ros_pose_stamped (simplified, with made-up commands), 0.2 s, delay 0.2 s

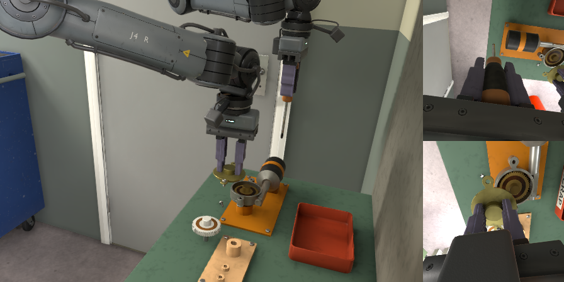R 310 18 114, 0 0 -100, 100 8 0, 27. L 380 220 240, 0 1 -100, -4 -100 -1, 28. Base. Camera 505 -635 461, -32 86 -40, 93 36 5
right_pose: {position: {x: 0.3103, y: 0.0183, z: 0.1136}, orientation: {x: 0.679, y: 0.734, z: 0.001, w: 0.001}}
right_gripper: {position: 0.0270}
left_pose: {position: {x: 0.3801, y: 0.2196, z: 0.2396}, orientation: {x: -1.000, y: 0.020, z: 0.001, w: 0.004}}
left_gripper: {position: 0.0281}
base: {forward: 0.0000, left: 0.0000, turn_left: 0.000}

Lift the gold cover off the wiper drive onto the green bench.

right_pose: {position: {x: 0.2588, y: 0.0026, z: 0.0635}, orientation: {x: 0.700, y: 0.714, z: -0.001, w: 0.002}}
right_gripper: {position: 0.0001}
left_pose: {position: {x: 0.3795, y: 0.2194, z: 0.2396}, orientation: {x: -1.000, y: 0.020, z: 0.001, w: 0.005}}
left_gripper: {position: 0.0000}
base: {forward: 0.0001, left: 0.0000, turn_left: 0.000}
